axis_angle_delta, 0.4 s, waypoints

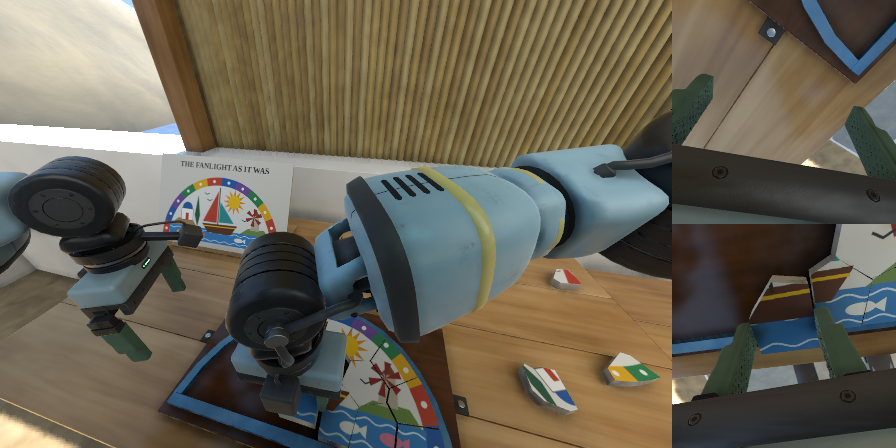R 349 62 74, 0 1 -100, -10 -100 -1, 49. L 427 298 111, 0 0 -100, -97 -22 0, 110. Base. Camera 229 6 426, 83 6 -55, 7 -100 0

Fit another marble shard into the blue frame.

right position: -0.1 0.0 -1.3; gripper: 2.5
left position: 0.0 0.0 0.0
base: 0.0 0.0 0.0
